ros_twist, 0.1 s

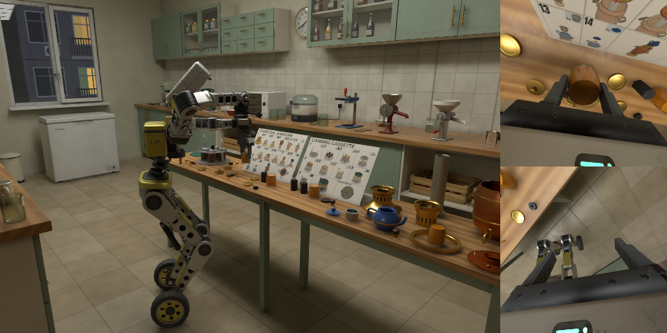R 335 -322 300, 0 0 -100, 0 -100 0, 110. L 454 184 120, 0 0 -100, 49 -87 0, 57. Base. Camera 35 -1954 616, 20 95 -25, 98 -21 -1

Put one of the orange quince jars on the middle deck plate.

right_twist: {linear: {x: 0.000, y: 0.000, z: 0.000}, angular: {x: 0.00, y: 0.00, z: 0.00}}
right_gripper: {position: 0.110}
left_twist: {linear: {x: 0.014, y: 0.139, z: 0.175}, angular: {x: 0.00, y: 0.00, z: 0.00}}
left_gripper: {position: 0.047}
cmd_vel: {linear: {x: 0.000, y: 0.000}, angular: {z: 0.00}}
